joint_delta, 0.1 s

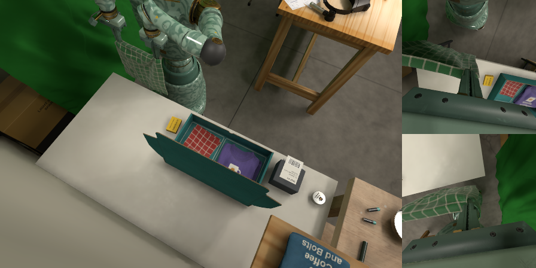R joints 120 34 -84 135 146 -111 -43, 324 -105 1041, 6 0 -100, 1 -100 0, 2. L joints 120 35 -83 136 146 -111 -40, 320 108 1044, 6 0 -100, -2 100 -1, 2. Torso joints 265. Base. Camera 877 630 1864, -35 -17 -92, -49 87 2

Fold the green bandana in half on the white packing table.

R466500488500473507491501 L465500486499473506493501 B500500500
